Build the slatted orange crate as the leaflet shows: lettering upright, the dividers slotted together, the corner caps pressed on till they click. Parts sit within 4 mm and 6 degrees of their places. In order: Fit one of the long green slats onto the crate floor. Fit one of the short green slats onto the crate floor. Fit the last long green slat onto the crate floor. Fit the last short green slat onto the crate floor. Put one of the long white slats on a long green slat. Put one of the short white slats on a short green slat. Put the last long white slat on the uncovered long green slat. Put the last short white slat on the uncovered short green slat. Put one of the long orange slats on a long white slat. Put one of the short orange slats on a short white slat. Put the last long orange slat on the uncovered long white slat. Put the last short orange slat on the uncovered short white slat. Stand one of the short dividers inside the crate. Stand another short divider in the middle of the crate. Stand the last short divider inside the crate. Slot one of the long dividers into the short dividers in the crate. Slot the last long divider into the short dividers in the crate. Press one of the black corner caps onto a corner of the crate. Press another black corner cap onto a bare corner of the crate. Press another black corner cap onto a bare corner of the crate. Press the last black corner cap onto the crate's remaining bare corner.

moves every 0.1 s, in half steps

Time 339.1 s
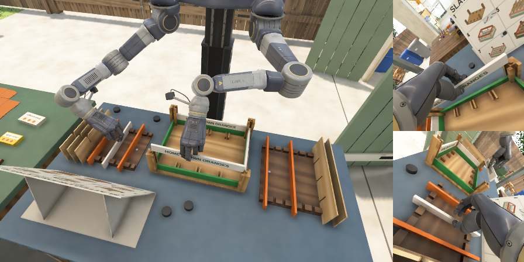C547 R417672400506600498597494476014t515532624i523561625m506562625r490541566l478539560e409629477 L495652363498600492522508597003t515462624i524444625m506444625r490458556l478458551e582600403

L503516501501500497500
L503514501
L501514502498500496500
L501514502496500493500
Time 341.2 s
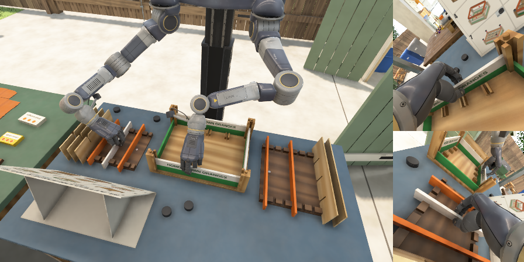C547 R418681401506600498597494476004t515538624i523557625m506557625r490541565l479539559e411632476 L496670363502600491522508597013t515467624i524439625m506439625r490458556l478458551e579610404

R501494502t502519493r500500497 L502430499507500501500t500502500i500498500r500502507l501502506e507462492
R502482504r500500497l501500497 L507408501510502502500r500501503l501501502e509454491
R504468503 L514406501511506503500t501499500i500501500r500501506l501502506e520454494
R503454501r500500497 L534434505508518502500t501495499i499503499m500502499r500500503l501501503
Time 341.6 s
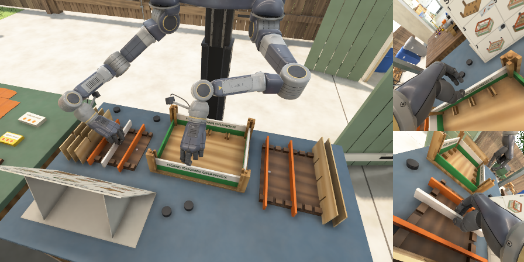C547 R418678401506600498597494476003t515539624i523557625m506557625r490541562l479539556e410631477 L496655363501600497524503597016t514469624i524437625m507437625r490459562l478460556e582601403

R503440501r500500497l500500498e486476496 L553468506505530502500t501500500i500501500m500499500r500500504l500500503
R515426499e486474494 L565492506503536501500t500496499i500502499m500502499r500500501
R529418496e490476490 L566502508500538500500t501493498i500503499m500504499r500500498l500499498
R545418492m500492496r500501498l500501498e493478483 L564506509500538500500t501489497i499505499m499505499r500500497
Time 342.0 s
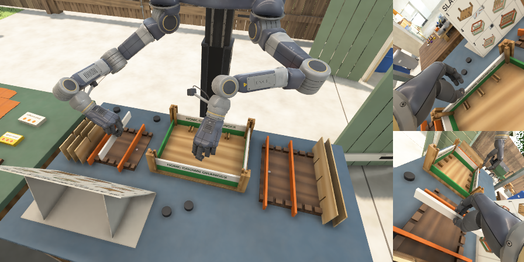C547 R420662400506600498597494476003t515539624i523557625m506557625r490540559l479539553e408626476 L509649364500600500548500588010t515464623i524440624m507439624r490460565l478461559e599600408

R558420490 L564506509501536502500i499504499r500500497l501499497
R565426490 L566506508499536503500t499507502i500497501m500497501r500500502l500500502
R571432494r499501499l500501499 L566504508498538501500r500500502l500500502
R582452506497500499500 L565504506500538500500t499510503m501497502
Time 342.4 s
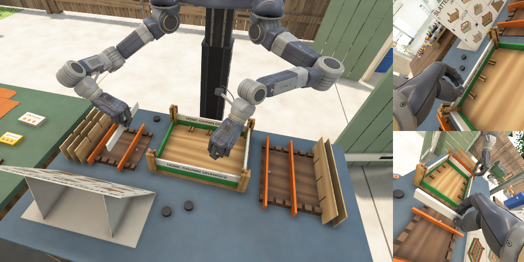C547 R434646397506600498597494476003t515539624i523557625m507557625r490541557l479540552e407623472 L523651366499600500571501571009t515463623i523440625m506440624r490460565l478460558e614602417

R592474515496500500500e508512498 L563506507500538500500m500499501r500500501l500501501
R596488519496500500500r500501499l500501500e511518499 L564506509500538500500
R596496524496500500500e515522499 L562504510500538500500
R592500524496500500500e516522496 L564504509500538500500
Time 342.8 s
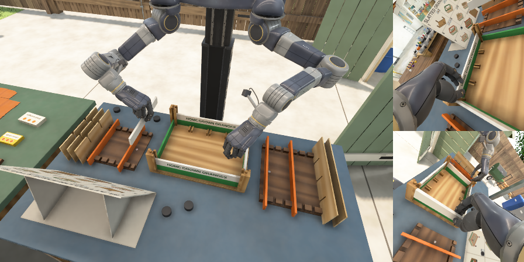C547 R455643401505600495597494476003t515539624i523557625m507557625r490542556l478542551e410627472 L537652367498600500588501548014t515468625i523439625m506439625r490460566l478461559e623606426

R584502521496500500500 L564506509500538500500
R559512516 L563506507500538500500
R530522509 L561506508500538500500
R509518504 L561506508500538500500e506506511
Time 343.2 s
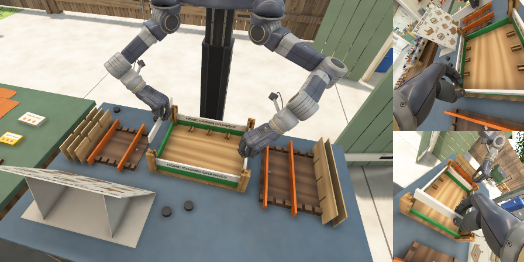C547 R468645403505600493597494476003t515539624i523557625m507557625r490543556l478542551e413631472 L549653368498600501597502525014t515468625i523439625m506439625r490460566l478461559e626610431

L562506510500538500500e505498504
R499498503 L562504510497538499500e503496501
L561506508497538499500e498496496
R499498503498498501500 L558516507500536500500
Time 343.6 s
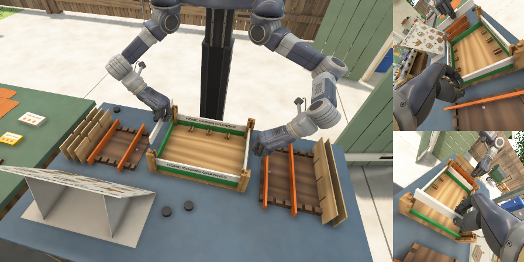C547 R469646404505600493597494476003t515539624i523557625m507557625r490543556l478542551e413632472 L565655370497600500600503493014t515468625i523439625m506439625r490460566l478461559e627610432

L551530507501530502500
L532548505501520502500
L515558503501510502500
L506558503502504504500e488524499
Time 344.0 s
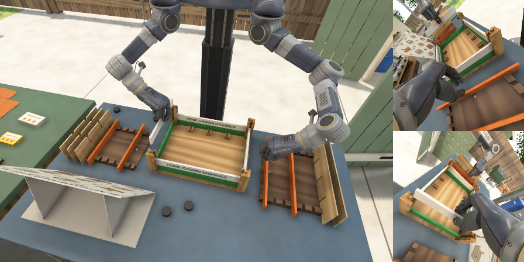C547 R469646404505600493597494477003t515539624i523557625m507557625r490543556l478542551e413632472 L573665370495600502597505477014t515468625i523439625m506439625r490460566l478461559e625614432

Rt502517494m499491496r500501500 L502550504e490518498
L499528503
L499508503498500501500
hold
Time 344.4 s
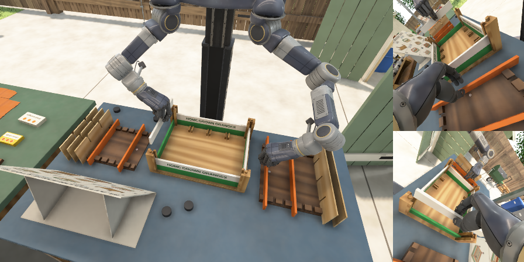C547 R469646404504600493597494477003t515539624i523557625m507557625r490543556l478542551e413632472 L573672371494600502597507476014t515468625i523439625m506439625r490460566l478461559e624617432

hold
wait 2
R499500503 L498498501
R497500504
hold
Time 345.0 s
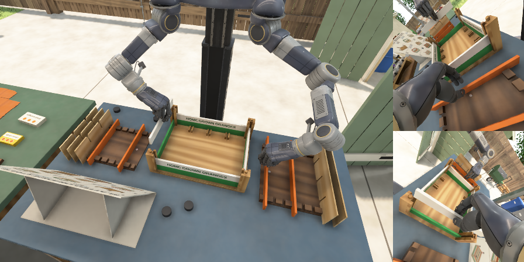C547 R468646404504600493597494477003t515539624i523557625m507557625r490543556l478542551e413632473 L573672371494600502597507477014t515468625i523439625m506439625r490460566l478461559e624617432

hold
hold
R501514502
R501528502498502501500
R499528503
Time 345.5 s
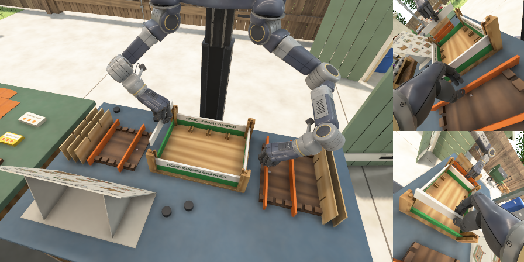C547 R469650404504600492597494477003t515539624i523557625m507557625r490543556l478542551e414634474 L573672370494600502597507477014t515468625i523439625m506439625r490460566l478461559e624617432

R499522503
R499516503
R499514503502500499500
R498516501506500499500
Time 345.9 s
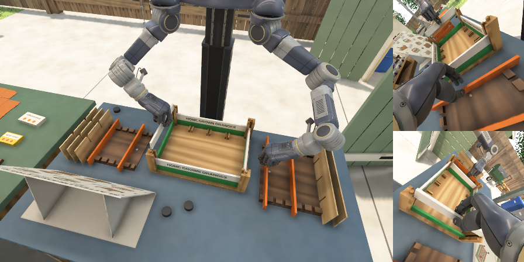C547 R468654404504600493597494476003t515539624i523557625m507557625r490543556l478542551e415636475 L573672371494600502597507477014t515468625i523439625m506439625r490460566l478461559e624617432

R500516500511500499500
R500510500
R500502500502500499500
hold
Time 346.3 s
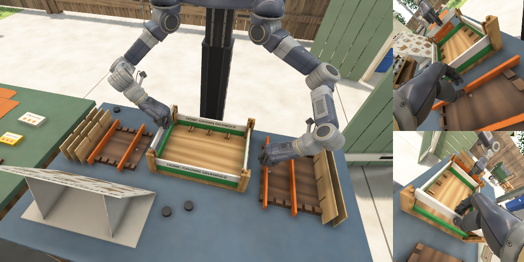C547 R468656403505600498597494476003t515539624i523557625m507557625r490543556l478542551e416636474 L573672370494600502597507477014t515468625i523439625m506439625r490460566l478461559e624617432

hold
R499520503e501504506 L496510502
R499544503e507514512 L496522502
R499554503e512520514 L498526501
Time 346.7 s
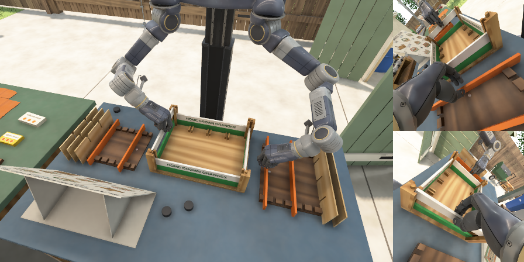C547 R468663404505600498597494476003t515539624i523557625m507557625r490543556l478542551e416637476 L572675371494600502597507477014t515468625i523439625m506439625r490460566l478461559e623618432

R501552502e513520511 L501524502499500498500
R501542502 L499522503
R499530503t501513495i499494498m499493496 L499520503t500495500i500503500m500504500
R499514503t500505499i500498500m500498499 L499514503t500494500i500504500m500505500
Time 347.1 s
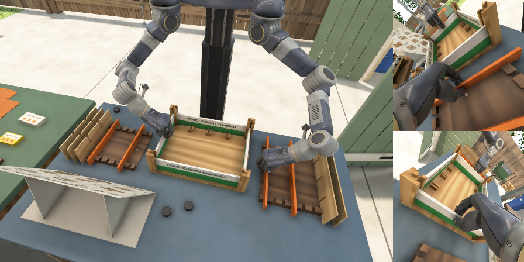C547 R468671404506600498597494476003t515538624i523557625m507557625r490543556l478542551e419641479 L572680371494600502597506477011t515466625i523440625m506440625r490460566l478461559e622620432

Rt500499500i500501500m500501500 Lt500494500m500505500
R501500502500500500500t500498500i500502500m500502500 Li500504500m500505500
Rt500497500i500503500m500503500 Lt500500499i500504500m500501499
Rt500496500i500505500m500504500 Li500503500m500500499
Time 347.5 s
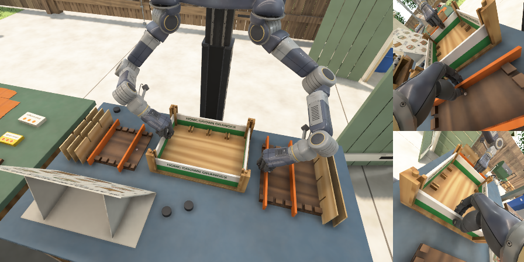C547 R469671404506600498597494476009t515535624i523559625m507559625r490543556l478542551e419641479 L572680371494600502597506477006t515465625i524444626m506444626r490460566l478461559e622621432

R499492503t500495500i500503500m500504500r500498503l501498502 Lt501490497i500502499m500504498
R499464503502500504500i500502500r500499503l500499503 Lt502481494i499504498m500508497r500500497l501499497
R495438498504500507500t500499500i500499500m499500500r500498506l501498506 L501496502t502476492i498507497m499510496
R466442491503500505500r500499503 L501484502t502479492i498509496m499510495r500500497
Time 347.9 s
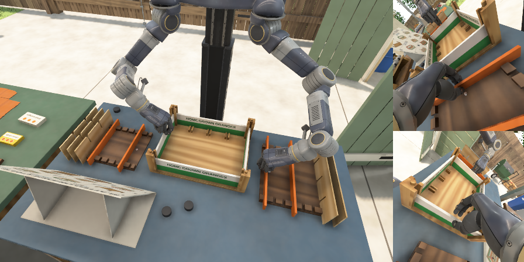C547 R467662403502600499597498476015t515532624i523561625m506562625r490541561l478540556e417638475 L572680371494600502597506477003t515461624i523443625m506444626r490460563l479460557e622621432

R434462483502500504500r500500502l500500503 L498468501m499511494r500500497l501499498
R411482477r500500502l500500502e476466493 L498450501l501500498
R404496476499500498500i500501500l500500502e478470496 L499436503r500500497l500500498
R410506480498500496500r500500502e485478497 L499422503m499511495r500500497l500500498e512462493
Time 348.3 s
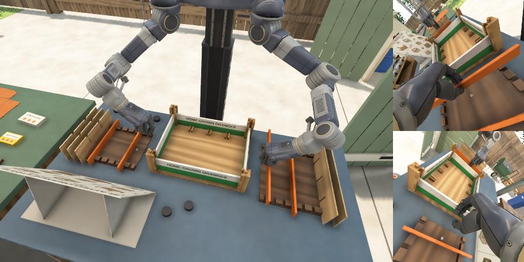C547 R451659399502600500597498476014t515532624i523561625m506561625r490541563l478539558e412631474 L572671370494600501597506477003t515461624i524444625m507444625r490460561l479460555e624617432

R419516484498500496500r500500502 L498408501e513454491
R439532492 L498400501r500499497l500499498e510454490
R457546500498500496500 L492404502501496502500e509456491
R471548504500500496500r500499501 L475422500501484502500e506470494
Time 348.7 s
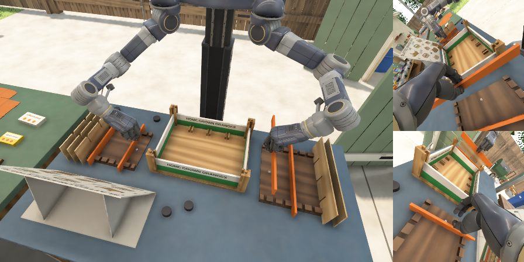C547 R436667396506600499597494476014t515532624i523562625m506561625r490541565l478539559e411630474 L571648370494600501598506479003t515461624i524444625m507444625r490459557l478459552e627607431

R480542506 L458446497500472500500r500499499l500499498e504486498
R491526505499500498500 L449474493500466500500e500498500
L447492494501464502500
L445498495501464502500r499499499
